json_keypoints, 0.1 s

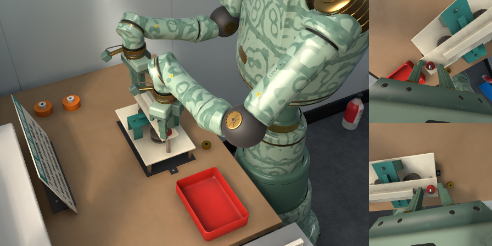R 418 -156 142, -1 0 -100, 34 -94 -1, 38. L 365 56 146, 0 0 -100, -60 -80 0, 38. Base. Camera 516 972 1059, -15 -71 -69, -98 21 0
{"right": {"points": [418.9, -156.4, 262.4, 408.0, -129.0, 142.6, 427.3, -183.2, 142.3]}, "left": {"points": [365.6, 56.1, 265.6, 348.0, 32.5, 145.7, 382.5, 79.0, 145.4]}, "base": [0.0, 0.0, 0.000]}

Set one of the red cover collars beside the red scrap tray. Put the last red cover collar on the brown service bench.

{"right": {"points": [417.9, -157.0, 262.5, 407.0, -129.6, 142.7, 426.4, -183.8, 142.4]}, "left": {"points": [364.3, 56.6, 263.5, 347.1, 32.8, 143.6, 381.6, 79.4, 143.4]}, "base": [0.0, 0.1, 0.000]}
